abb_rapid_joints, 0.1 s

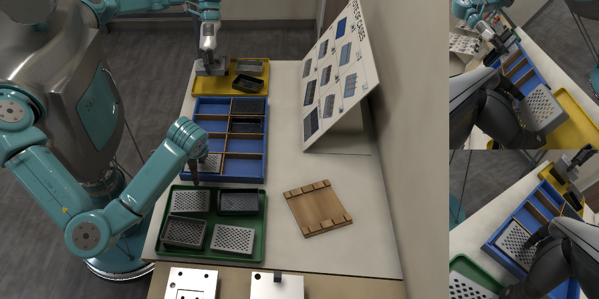R joints 58 37 -44 107 79 -92 -35, 450 -153 56, 0 -17 -98, 0 98 -17, 52, tips 15 1 125, 15 92 125, 6 44 74. L joints 53 60 -34 111 101 -84 -45, 429 249 100, 0 0 -100, -7 100 0, 38, tips 15 -10 124, 15 -82 125, 6 -44 64. Torso joints 266. Base. Camera 647 -716 826, -13 63 -76, 99 11 -8
T_ROB_R: MoveAbsJ [58.3,37.2,-44.1,107.1,79.1,-92.4,-35.1], vmax, fine, tool0;
T_ROB_R: g_MoveTo 51.6;
T_ROB_R: Set_thumb [14.8,1.3,124.6];
T_ROB_R: Set_index [14.8,92.2,125.2];
T_ROB_R: Set_middle [6.5,43.7,73.9];
T_ROB_L: MoveAbsJ [52.7,59.9,-34.4,110.9,100.8,-83.5,-45.5], vmax, fine, tool0;
T_ROB_L: g_MoveTo 37.7;
T_ROB_L: Set_thumb [15.3,-10.0,124.1];
T_ROB_L: Set_index [15.3,-81.6,125.3];
T_ROB_L: Set_middle [6.3,-43.8,63.9];
Set_torso [266.2];
Set_base [0.0,0.0,0.0];

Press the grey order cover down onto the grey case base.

T_ROB_R: MoveAbsJ [57.6,37.1,-44.6,106.6,78.4,-91.7,-35.8], vmax, fine, tool0;
T_ROB_R: g_MoveTo 52.0;
T_ROB_R: Set_thumb [14.8,1.3,124.5];
T_ROB_R: Set_index [14.8,92.7,125.2];
T_ROB_R: Set_middle [6.5,43.7,74.1];
T_ROB_L: MoveAbsJ [53.6,59.6,-34.2,110.6,101.2,-84.4,-44.9], vmax, fine, tool0;
T_ROB_L: g_MoveTo 23.2;
T_ROB_L: Set_thumb [15.9,-20.8,123.4];
T_ROB_L: Set_index [16.0,-71.1,124.5];
T_ROB_L: Set_middle [6.3,-44.9,62.2];
Set_base [0.1,0.0,0.0];
